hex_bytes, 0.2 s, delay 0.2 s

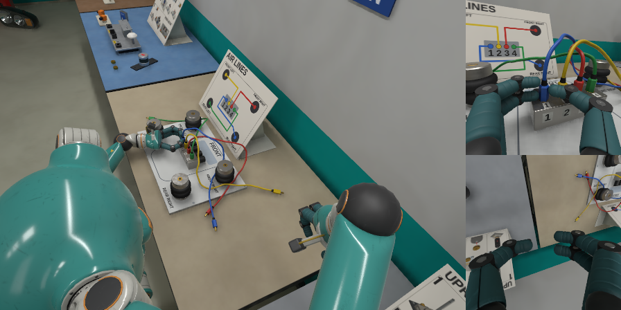R 198 527 302, 4 94 34, -38 -30 88, 30, tips 0 -24 130, 12 23 131, -12 23 131. L -146 814 916, 99 -2 14, 14 2 -99, 12, tips 0 16 129, 12 -12 130, -12 -14 130. Base. Camera 1668, 4 70 71, 100 -6 0

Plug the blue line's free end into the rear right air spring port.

800800800800800800C3F800800800800800800800800800800800800800800800C2580080080080080080080080F7FA800800800
